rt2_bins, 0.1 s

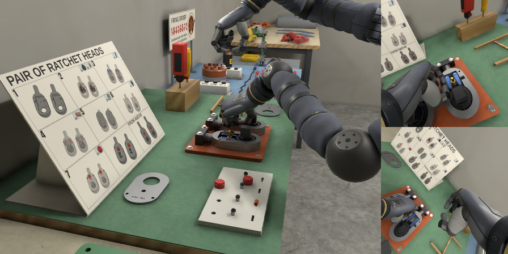R 502 -280 224, 0 0 -100, 100 -1 0, 4, tips 18 33 107, 18 61 108, 6 44 74, -10 40 66, -21 39 60. L 487 -212 31, -9 -33 -94, -94 35 -4, 0, tips 18 -36 106, 19 -55 108, 7 -44 67, -10 -41 60, -21 -40 55. Base. Camera 681 778 422, -6 -93 -37, -100 6 0

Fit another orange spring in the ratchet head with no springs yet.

0 128 128 128 128 128 128 245 128 128 128 128 128 128 128 128 128 128 128 128 128 128 128 128 128 128 128 128 128 249 128 129 129 128 127 128 128 128 128 128 128 128 128 128 128 128 128 128
